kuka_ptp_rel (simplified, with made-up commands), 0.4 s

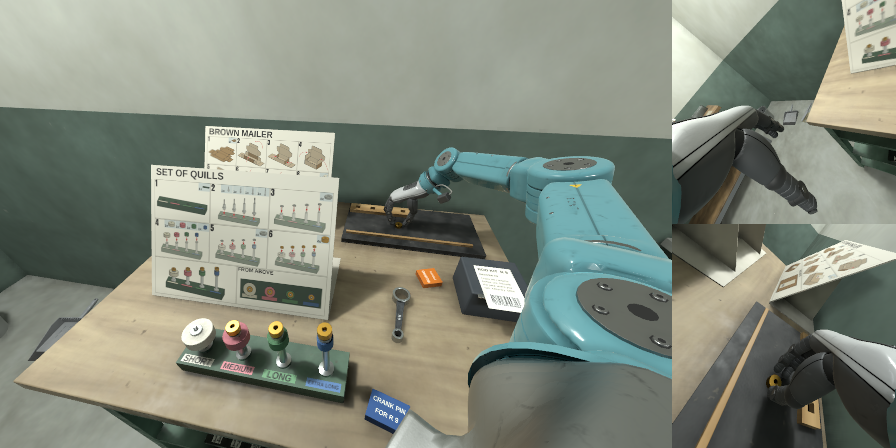R joints 93 84 -101 56 134 -53 -64, 456 -648 858, 0 0 -100, 95 32 0, 22, tips 15 29 124, 24 64 126, 7 66 125. L joints 63 41 -30 122 46 -109 45, 516 236 1001, 0 0 -100, -100 0 0, 96, tips 15 12 123, 21 -106 124, 4 -106 125. Torso joints 240. Base. Head -46 36. Camera 157 -62 1309, 56 -58 -59, -72 -70 0

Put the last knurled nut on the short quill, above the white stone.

R: PTP_REL {A1 -0.95, A2 -0.40, A3 -0.18, A4 -0.59, A5 1.22, A6 0.53, A7 -0.99}
R: GRIP(15.8)
R: SET_thumb({thumb_x -0.3, thumb_y -1.5, thumb_z 0.0})
R: SET_index({index_x 0.2, index_y -1.7, index_z -0.6})
R: SET_middle({middle_x -0.4, middle_y -6.1, middle_z 0.1})
